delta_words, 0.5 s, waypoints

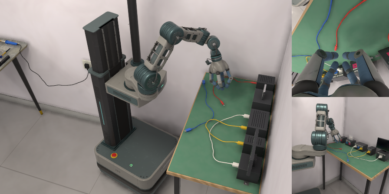R 366 1300 1499, 22 90 -36, 93 -31 -19, 24, tips 0 -21 158, 21 0 158, 0 21 157, -21 0 158. Camera 1401, -4 67 74, 100 6 0

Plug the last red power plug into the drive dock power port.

R left 15 near 8 tipaway 1 cw 3 tipleft 1t500501500i499500500m500500500r499500500
